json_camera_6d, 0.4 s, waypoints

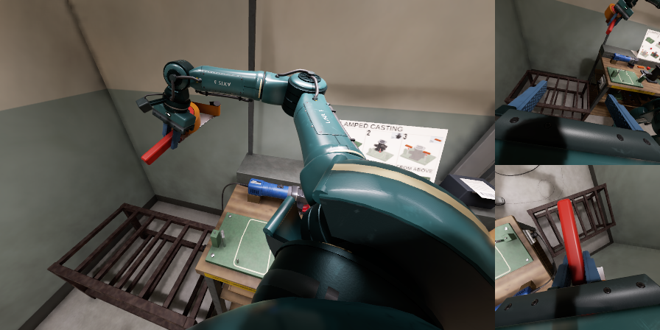R -246 -72 527, -39 71 58, -83 -54 10, 22. L -591 236 106, 27 -16 95, 95 19 -24, 110. Base. Head -53 35. Camera 607, 0 -82 -58
{"right": {"position": [-0.246, -0.072, 0.527], "rotation": [-0.390, 0.444, -0.807, -0.833, -0.544, 0.103], "gripper": 0.022}, "left": {"position": [-0.591, 0.236, 0.106], "rotation": [0.142, -0.969, -0.201, 0.952, 0.189, -0.241], "gripper": 0.110}, "base": [0.000, 0.000, 0.000], "head": [-0.929, 0.617]}

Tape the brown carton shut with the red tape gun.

{"right": {"position": [-0.160, -0.111, 0.594], "rotation": [-0.670, 0.290, -0.683, -0.608, -0.743, 0.281], "gripper": 0.000}, "left": {"position": [-0.591, 0.236, 0.105], "rotation": [0.143, -0.969, -0.201, 0.952, 0.190, -0.241], "gripper": 0.110}, "base": [0.000, 0.000, 0.000], "head": [-0.928, 0.618]}
